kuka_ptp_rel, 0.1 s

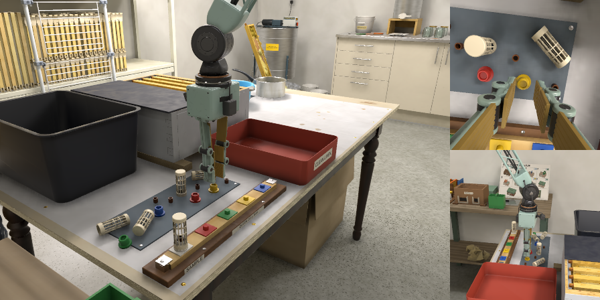R joints -21 52 97 0 31 21, 792 299 823, 0 0 -100, 0 -100 0, 31. Torso joints 148. Camera 219 1003 1250, 56 -74 -37, -79 -61 0

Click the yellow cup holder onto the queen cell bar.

PTP_REL {A1 0.00, A2 0.50, A3 -0.02, A4 0.00, A5 -0.48, A6 -0.01}
